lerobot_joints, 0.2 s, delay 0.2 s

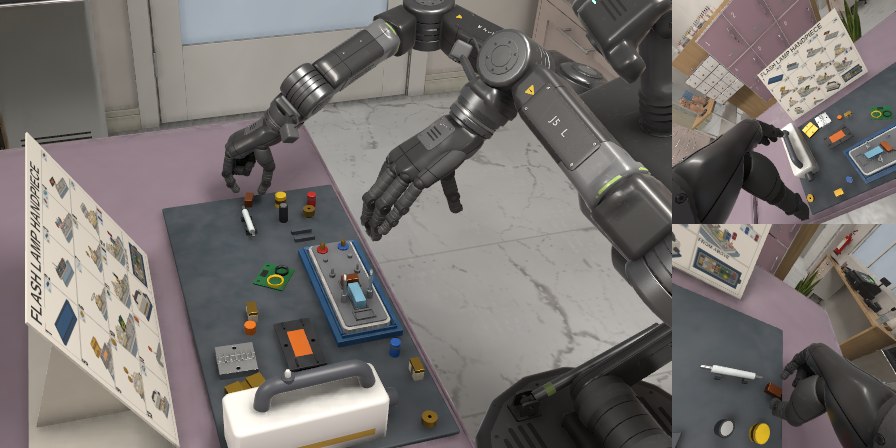R joints 125 68 -114 98 63 -61 63, 611 -423 43, -1 1 -100, 92 -40 -1, 18, tips 15 23 124, 15 70 125, 7 44 74, -10 40 66, -22 39 59. L joints 138 28 -80 103 86 -98 74, 517 60 303, 0 0 -100, -100 0 0, 96, tips 15 12 123, 21 -106 124, 4 -106 125, -13 -107 122, -28 -104 102. Torso joints 97. Camera 922 867 950, -28 -75 -60, -94 33 3
{"right_j1.pos": 125.0, "right_j2.pos": 67.9, "right_j3.pos": -113.9, "right_j4.pos": 98.0, "right_j5.pos": 62.6, "right_j6.pos": -60.6, "right_j7.pos": 63.0, "right_grip.pos": 19, "right_thumb_x.pos": 14.8, "right_thumb_y.pos": 23.4, "right_thumb_z.pos": 124.2, "right_index_x.pos": 15.2, "right_index_y.pos": 69.9, "right_index_z.pos": 124.9, "right_middle_x.pos": 6.7, "right_middle_y.pos": 43.5, "right_middle_z.pos": 74.2, "right_ring_x.pos": -10.1, "right_ring_y.pos": 40.1, "right_ring_z.pos": 66.0, "right_little_x.pos": -21.6, "right_little_y.pos": 38.9, "right_little_z.pos": 59.4, "left_j1.pos": 138.4, "left_j2.pos": 28.0, "left_j3.pos": -80.0, "left_j4.pos": 103.1, "left_j5.pos": 85.7, "left_j6.pos": -98.0, "left_j7.pos": 74.3, "left_grip.pos": 100, "left_thumb_x.pos": 15.1, "left_thumb_y.pos": 12.0, "left_thumb_z.pos": 123.1, "left_index_x.pos": 21.1, "left_index_y.pos": -105.7, "left_index_z.pos": 124.2, "left_middle_x.pos": 4.0, "left_middle_y.pos": -106.2, "left_middle_z.pos": 125.3, "left_ring_x.pos": -12.5, "left_ring_y.pos": -106.9, "left_ring_z.pos": 121.5, "left_little_x.pos": -28.1, "left_little_y.pos": -104.4, "left_little_z.pos": 102.2, "t1.pos": 97.0}

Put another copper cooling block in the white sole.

{"right_j1.pos": 122.8, "right_j2.pos": 68.1, "right_j3.pos": -114.2, "right_j4.pos": 98.3, "right_j5.pos": 60.3, "right_j6.pos": -58.0, "right_j7.pos": 63.9, "right_grip.pos": 12, "right_thumb_x.pos": 14.9, "right_thumb_y.pos": 28.5, "right_thumb_z.pos": 124.2, "right_index_x.pos": 15.2, "right_index_y.pos": 65.5, "right_index_z.pos": 125.0, "right_middle_x.pos": 6.7, "right_middle_y.pos": 43.6, "right_middle_z.pos": 74.4, "right_ring_x.pos": -10.1, "right_ring_y.pos": 40.4, "right_ring_z.pos": 65.4, "right_little_x.pos": -21.4, "right_little_y.pos": 38.8, "right_little_z.pos": 59.5, "left_j1.pos": 138.4, "left_j2.pos": 28.0, "left_j3.pos": -80.0, "left_j4.pos": 103.1, "left_j5.pos": 85.7, "left_j6.pos": -98.0, "left_j7.pos": 74.3, "left_grip.pos": 100, "left_thumb_x.pos": 15.1, "left_thumb_y.pos": 12.0, "left_thumb_z.pos": 123.1, "left_index_x.pos": 21.1, "left_index_y.pos": -105.7, "left_index_z.pos": 124.2, "left_middle_x.pos": 4.0, "left_middle_y.pos": -106.2, "left_middle_z.pos": 125.3, "left_ring_x.pos": -12.5, "left_ring_y.pos": -106.9, "left_ring_z.pos": 121.5, "left_little_x.pos": -28.1, "left_little_y.pos": -104.4, "left_little_z.pos": 102.2, "t1.pos": 96.9}
